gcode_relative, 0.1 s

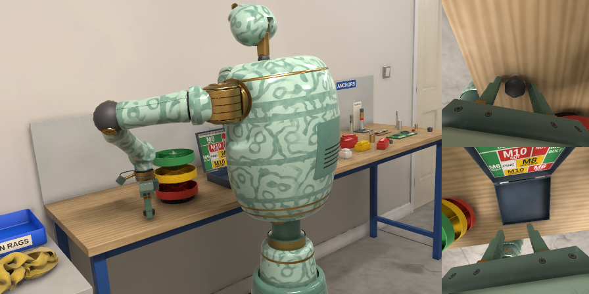R 381 -273 242, 0 0 -100, -26 -97 0, 48. L 439 190 22, 0 0 -100, 76 -65 0, 58. Base. Camera -601 1148 532, 58 -79 -21, -81 -58 -8

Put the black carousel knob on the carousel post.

T2 G91 G1 X0.1 Y0.4 Z-0.2 A-0.2 B0.1 C0.0 S57.6
